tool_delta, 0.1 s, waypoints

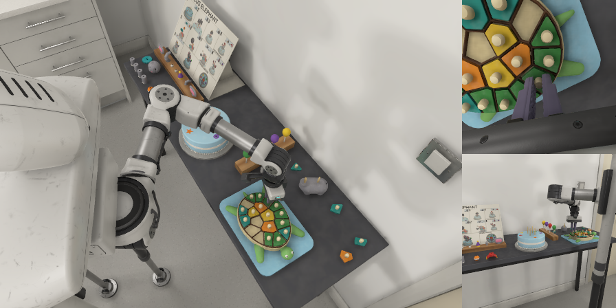R 132 990 495, 1 100 -1, -22 1 97, 11. Base. Camera 1828, 0 83 56, 100 0 0

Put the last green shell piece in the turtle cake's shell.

R501500504500500499509 B500500500
